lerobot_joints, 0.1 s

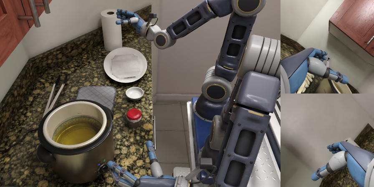R joints 15 -10 3 143 23 -54 79, 622 -269 1273, 98 11 17, 11 -99 1, 81, tips 13 -10 103, 18 89 104, 3 90 105, -11 90 102. L joints 82 9 12 132 98 91 -54, 502 365 1224, 63 -77 8, -76 -63 -12, 81, tips 27 12 102, 18 -89 104, 3 -78 106, -11 -81 103. Torso joints 519. Camera 449 695 1709, 7 -75 -66, -100 -9 0
{"right_j1.pos": 15.3, "right_j2.pos": -9.9, "right_j3.pos": 2.7, "right_j4.pos": 143.2, "right_j5.pos": 22.9, "right_j6.pos": -54.1, "right_j7.pos": 79.2, "right_grip.pos": 100, "right_thumb_x.pos": 12.5, "right_thumb_y.pos": -10.3, "right_thumb_z.pos": 103.3, "right_index_x.pos": 17.8, "right_index_y.pos": 89.0, "right_index_z.pos": 104.3, "right_middle_x.pos": 3.3, "right_middle_y.pos": 89.6, "right_middle_z.pos": 105.3, "right_ring_x.pos": -10.6, "right_ring_y.pos": 89.9, "right_ring_z.pos": 102.2, "left_j1.pos": 82.1, "left_j2.pos": 9.4, "left_j3.pos": 11.6, "left_j4.pos": 131.7, "left_j5.pos": 98.3, "left_j6.pos": 91.3, "left_j7.pos": -53.8, "left_grip.pos": 100, "left_thumb_x.pos": 27.3, "left_thumb_y.pos": 11.8, "left_thumb_z.pos": 102.4, "left_index_x.pos": 17.8, "left_index_y.pos": -89.0, "left_index_z.pos": 104.3, "left_middle_x.pos": 3.4, "left_middle_y.pos": -78.4, "left_middle_z.pos": 105.7, "left_ring_x.pos": -10.6, "left_ring_y.pos": -81.2, "left_ring_z.pos": 103.4, "t1.pos": 518.6}

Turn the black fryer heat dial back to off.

{"right_j1.pos": 15.3, "right_j2.pos": -9.9, "right_j3.pos": 2.7, "right_j4.pos": 143.2, "right_j5.pos": 22.8, "right_j6.pos": -54.1, "right_j7.pos": 79.2, "right_grip.pos": 100, "right_thumb_x.pos": 12.5, "right_thumb_y.pos": -10.3, "right_thumb_z.pos": 103.3, "right_index_x.pos": 17.8, "right_index_y.pos": 89.0, "right_index_z.pos": 104.3, "right_middle_x.pos": 3.3, "right_middle_y.pos": 89.6, "right_middle_z.pos": 105.3, "right_ring_x.pos": -10.6, "right_ring_y.pos": 89.9, "right_ring_z.pos": 102.2, "left_j1.pos": 82.1, "left_j2.pos": 9.4, "left_j3.pos": 11.6, "left_j4.pos": 131.7, "left_j5.pos": 98.3, "left_j6.pos": 91.3, "left_j7.pos": -53.9, "left_grip.pos": 95, "left_thumb_x.pos": 42.3, "left_thumb_y.pos": 11.8, "left_thumb_z.pos": 99.4, "left_index_x.pos": 17.8, "left_index_y.pos": -89.0, "left_index_z.pos": 104.3, "left_middle_x.pos": 3.3, "left_middle_y.pos": -60.4, "left_middle_z.pos": 103.7, "left_ring_x.pos": -12.6, "left_ring_y.pos": -62.2, "left_ring_z.pos": 103.4, "t1.pos": 518.6}
